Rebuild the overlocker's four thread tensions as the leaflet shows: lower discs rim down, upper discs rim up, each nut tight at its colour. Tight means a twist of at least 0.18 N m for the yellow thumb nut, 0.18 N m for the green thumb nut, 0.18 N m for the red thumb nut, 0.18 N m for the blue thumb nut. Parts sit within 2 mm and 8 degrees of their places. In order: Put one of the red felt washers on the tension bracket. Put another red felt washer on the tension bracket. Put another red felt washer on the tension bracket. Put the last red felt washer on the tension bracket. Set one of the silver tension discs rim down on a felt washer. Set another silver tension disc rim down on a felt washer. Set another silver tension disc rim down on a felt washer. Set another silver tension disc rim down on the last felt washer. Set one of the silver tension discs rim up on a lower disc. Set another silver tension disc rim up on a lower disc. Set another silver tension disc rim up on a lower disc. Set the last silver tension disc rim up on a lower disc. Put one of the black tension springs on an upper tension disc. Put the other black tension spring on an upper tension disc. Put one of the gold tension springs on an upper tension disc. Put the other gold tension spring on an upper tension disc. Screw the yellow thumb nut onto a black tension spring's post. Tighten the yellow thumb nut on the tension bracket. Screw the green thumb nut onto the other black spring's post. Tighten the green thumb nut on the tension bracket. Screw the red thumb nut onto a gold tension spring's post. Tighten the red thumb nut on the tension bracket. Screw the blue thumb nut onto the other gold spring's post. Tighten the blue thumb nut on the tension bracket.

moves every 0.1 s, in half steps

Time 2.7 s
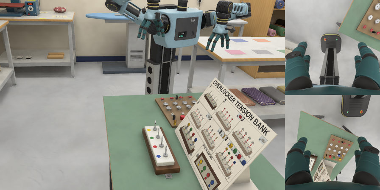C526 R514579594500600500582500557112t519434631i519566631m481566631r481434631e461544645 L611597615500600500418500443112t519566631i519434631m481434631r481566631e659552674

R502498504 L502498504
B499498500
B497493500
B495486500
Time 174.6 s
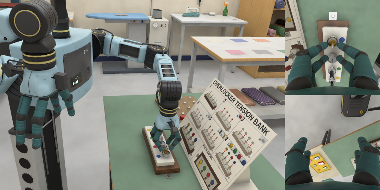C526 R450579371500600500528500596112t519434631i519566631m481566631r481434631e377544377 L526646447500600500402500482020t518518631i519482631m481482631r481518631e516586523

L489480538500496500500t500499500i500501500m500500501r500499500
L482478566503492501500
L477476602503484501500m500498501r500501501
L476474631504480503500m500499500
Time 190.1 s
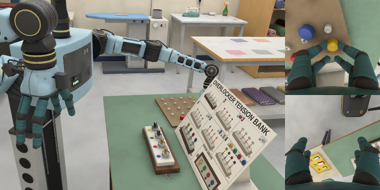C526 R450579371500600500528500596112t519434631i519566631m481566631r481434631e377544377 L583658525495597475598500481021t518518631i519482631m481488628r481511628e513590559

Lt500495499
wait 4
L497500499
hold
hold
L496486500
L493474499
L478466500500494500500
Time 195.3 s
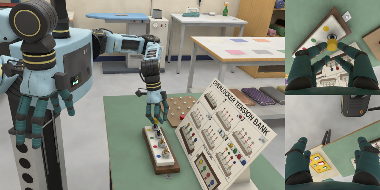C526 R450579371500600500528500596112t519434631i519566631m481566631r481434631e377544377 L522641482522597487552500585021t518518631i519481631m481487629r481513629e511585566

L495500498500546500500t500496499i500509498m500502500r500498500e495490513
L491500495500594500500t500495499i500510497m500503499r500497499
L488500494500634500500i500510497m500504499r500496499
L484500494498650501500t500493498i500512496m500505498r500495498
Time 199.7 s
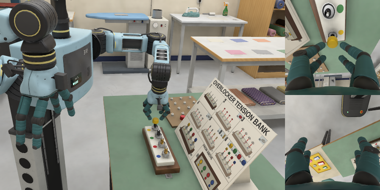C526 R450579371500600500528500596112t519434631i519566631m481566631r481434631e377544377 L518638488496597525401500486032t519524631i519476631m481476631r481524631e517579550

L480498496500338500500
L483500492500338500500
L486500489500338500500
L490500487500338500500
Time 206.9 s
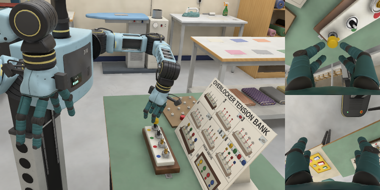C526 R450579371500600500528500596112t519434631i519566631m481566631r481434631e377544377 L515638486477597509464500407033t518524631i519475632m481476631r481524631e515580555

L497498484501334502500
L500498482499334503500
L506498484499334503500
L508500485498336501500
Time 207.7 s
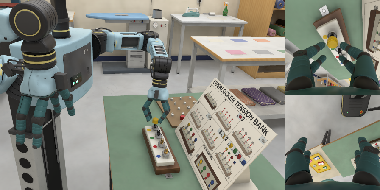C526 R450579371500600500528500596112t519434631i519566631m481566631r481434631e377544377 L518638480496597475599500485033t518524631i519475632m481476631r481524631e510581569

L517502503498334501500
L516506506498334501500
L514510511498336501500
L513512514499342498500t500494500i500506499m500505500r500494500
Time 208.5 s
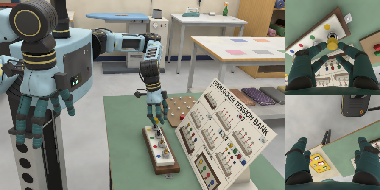C526 R450579371500600500528500596112t519434631i519566631m481566631r481434631e377544377 L523640483524597490539500592023t518519632i519480632m481482631r481516631e512582565

Lt500498499i500502499m500501499r500499499
L498500501500508500500t500492497i500510497m500507497r500492497
L495500498500550500500t500488496i500517494m500513494r500486494e493490519
L490500494500598500500t500486495i500521492m500517493r500483493
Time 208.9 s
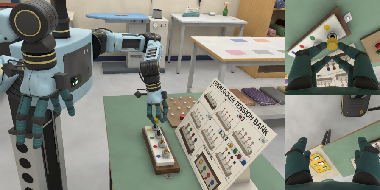C526 R451579371500600500528500596112t519434631i519566631m481566631r481434631e377544377 L523641482523597488549500587020t518517631i519481631m481491628r481507628e512582565

L485500492500636500500m500512495
L482498491500656500500t500487495
L480498494498662501500
L479498499498664501500e496496506
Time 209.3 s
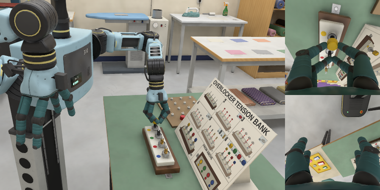C526 R451579371500600500528500596112t519434631i519566631m481566631r481434631e377544377 L520641480506597476597500523019t518517631i519482631m481493627r481505627e510581569

L479498503498664501500e503494496
L479498508498666501500
L479498512498666501500
L483498515498666501500
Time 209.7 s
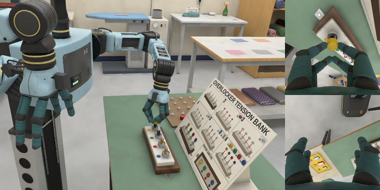C526 R450579371500600500528500596112t519434631i519566631m481566631r481434631e377544377 L517641481487597479585500448019t518517631i519482631m481493627r481505627e510581568

L487498519500664500500
L490498520500664500500
L493498523500666500500
L498498523500666500500e518492449
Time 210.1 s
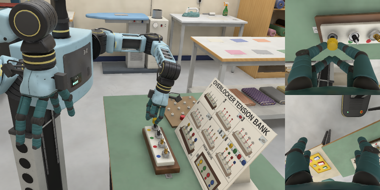C526 R450579371500600500528500596112t519434631i519566631m481566631r481434631e377544377 L515641484475597500501500400019t518517631i519482631m481493627r481505627e514582560

L504498522500666500500e516488450
L508498521500664500500e514488454
L511498519500664500500e511486462
L514498516502664499500
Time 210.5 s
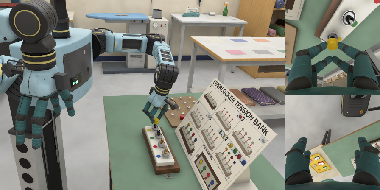C526 R450579371500600500528500596112t519434631i519566631m481566631r481434631e377544377 L516641487482597518430500428019t518517631i519482631m481493627r481505627e516580553

L517498512502666499500
L519498507502666499500
L519498502502666499500
L519498498500664500500
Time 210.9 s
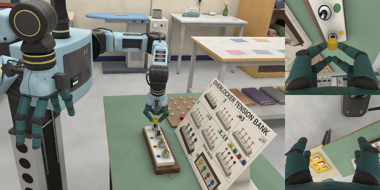C526 R450579371500600500528500596112t519434631i519566631m481566631r481434631e377544377 L520641488506597525402501521019t518517631i519482631m481493627r481505627e517578551

L517498494500664500500
L515498490500664500500
L511498486502664499500e490478536
L508498485502658499500t500490497i500515495m500506498r500494498
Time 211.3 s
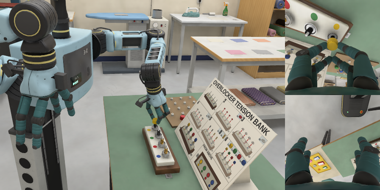C526 R450579371500600500528500596112t519434631i519566631m481566631r481434631e377544377 L522641486523597511455500589019t518517631i519482631m481493627r481505627e516576555

L503498488502620499500t500497499i500505498m500502499r500498499
L501498493500574500500t500501500i500499500m500499500r500501500
Lt500503500i500497500m500497500r500503500
Lt500505500i500495500m500495500r500505500
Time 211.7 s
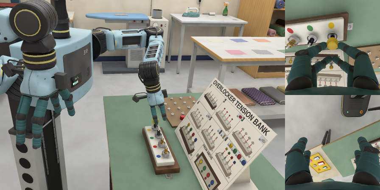C526 R450579371500600500528500596112t519434631i519566631m481566631r481434631e377544377 L523641485526597501495500600023t519519631i519480631m481491627r481507628e514574559

L498500501500504500500t500507500i500494500m500489502r500513502
Lt500504500i500497500m500488503r500514503
Lt500501500m500490503r500512503
Lm500493502
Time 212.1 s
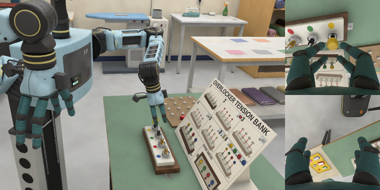C526 R450579371500600500528500596112t519434631i519566631m481566631r481434631e377544377 L523641484526597501497500600033t519524631i519476631m481480630r481521630e514574559

L497498504500492500500r500504501
L497494508500450500500
L495490513500402500500r500502500
L492488517500364500500m500499500
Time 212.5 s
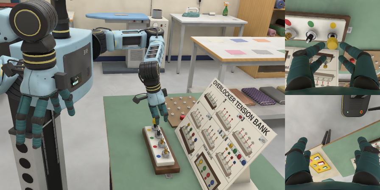C526 R450579371500600500528500596112t519434631i519566631m481566631r481434631e377544377 L523640485525597506477500597032t519524631i519476631m481477631r481523631e515574557

L488488517500346500500
L485492516500340500500
L482494513500336500500
L480498509502336499500e505512478
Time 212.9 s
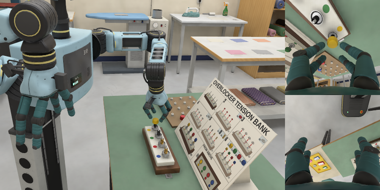C526 R450579371500600500528500596112t519434631i519566631m481566631r481434631e377544377 L520639488509597523407500536032t519524631i519476631m481476631r481524631e517576552

L479498508502336499500
L479498501502336499500
L479498497500336500500
L481498493500336500500
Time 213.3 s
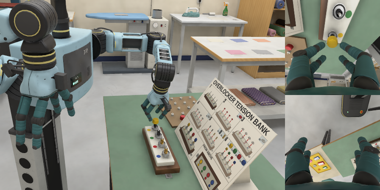C526 R450579371500600500528500596112t519434631i519566631m481566631r481434631e377544377 L517639488487597522413500450032t519524631i519476631m481476631r481524631e517578551

L484500490500336500500
L490500487500336500500e489508538
L492500484500336500500e486502546
L497500484500336500500
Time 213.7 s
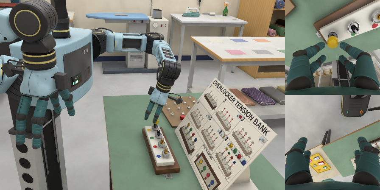C526 R450579371500600500528500596112t519434631i519566631m481566631r481434631e377544377 L515639485475597504484500401032t519524631i519476631m481476631r481524631e515580557

L499498483500336500500
L504498485498334501500
L508498485498334501500
L512498488498334501500
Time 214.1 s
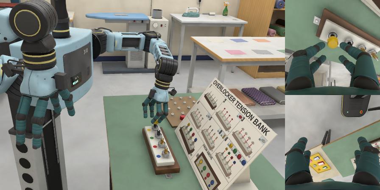C526 R450579371500600501528500596112t519434631i519566631m481566631r481434631e377544377 L515639482480597485559500419032t519524631i519476631m481476631r481524631e512580565

L515498490498336501500e484492532
L515498495498336501500
L517500499498336501500
L517502503496336502500
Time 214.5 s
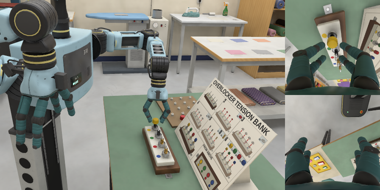C526 R450579371500600500528500596112t519434631i519566631m481566631r481434631e377544377 L519639480502597475600500506032t519524631i519476631m481476631r481524631e509579570

L517506508498336501500
L514510511498336501500e512504474
L512512512497342499500t500495500i500506500m500506500r500495500e517504465
L509508509497380499500t500499500i500503500m500502500r500498500
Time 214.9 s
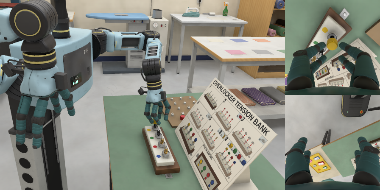C526 R450579371500600500528500596112t519434631i519566631m481566631r481434631e377544377 L522640482520597485559500580028t519522631i519478631m481478631r481522631e511580567

L505504506499424498500t500495499i500509498m500509498r500491498
Lt500496500i500505500m500505500r500496500
Li500500501
Lt500502500i500499500m500503501r500498501
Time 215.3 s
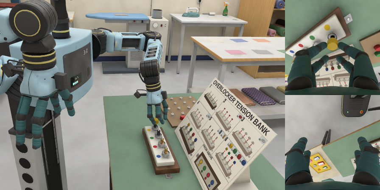C526 R450579371500600500528500596112t519434631i519566631m481566631r481434631e377544377 L523641483524597490540500592023t519519631i519480631m481484630r481518630e512580564

L499500503500508500500t500502500r500497501
L495500498500550500500t500498500i500505499m500502500r500498500
L490500494500598500500t500492498i500513496m500508497r500492497
L485500492500636500500t500487496i500519493m500515493r500486493
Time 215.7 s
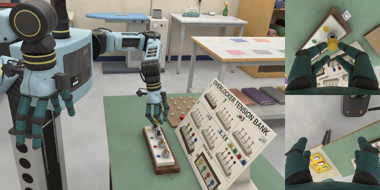C526 R450579371500600500528500596112t519434631i519566631m481566631r481434631e377544377 L522641482519597484565500576021t519518631i519482631m481489630r481513630e511580566

L483498492498654501500t500487495i500521492m500516492r500484493e485496529
L482498495498662501500t500487495m500512494e491492518
L479498499497664499500m500508496
L479498503497666499500
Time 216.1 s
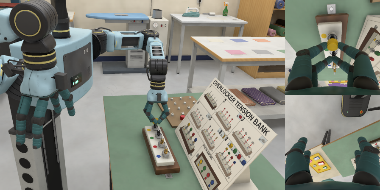C526 R451579371500600500528500596112t519434631i519566631m481566631r481434631e377544377 L519641480500597475600500500019t519518630i519483631m481495627r481507627e510580570

L478498506497666499500i500520492
L481498511498666501500
L483498515498666501500
L486498518500666500500
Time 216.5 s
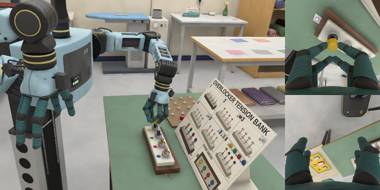C526 R451579371500600500528500596112t519434631i519566631m481566631r481434631e377544377 L516641482480597484562500422019t519518630i519483631m481495627r481506627e511581566

L490498520500666500500e522496448
L494498520500666500500e521492446
L497498521500666500500e518490449
L503498521500664500500e516490446
